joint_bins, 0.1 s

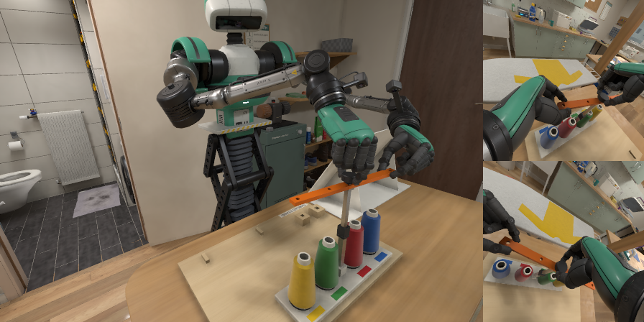R joints 66 29 -60 81 36 -83 57, 618 -147 269, 0 1 -100, 97 -25 -1, 10, tips 14 29 124, 15 64 125, 7 44 67, -10 41 59, -21 41 53. L joints 61 18 -58 54 100 -40 15, 639 -30 253, -16 -80 -58, -98 20 0, 4, tips 16 -34 124, 16 -61 126, 7 -45 63, -10 -43 56, -22 -42 51. Torso joints 428. Base. Camera 842 -545 464, -78 51 -36, 56 83 -5

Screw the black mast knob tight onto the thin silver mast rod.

133 114 124 111 119 108 161 0 128 128 128 128 128 128 128 128 127 128 128 128 128 128 127 128 128 128 127 128 128 127 0 128 128 128 128 128 128 128 128 128 128 128 128 128 128 128 129 128 128 128
